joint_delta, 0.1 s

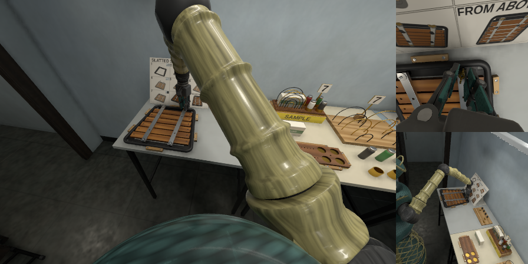R joints 125 -12 -13 77 23 -52 37, 900 -186 50, 0 0 -100, -76 -65 0, 22. Torso joints 562. Base. Head -18 45. Camera 128 -26 593, 67 -22 -71, -31 -95 0

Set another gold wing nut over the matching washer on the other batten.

R504499500502500498501501 B500500500 E501500
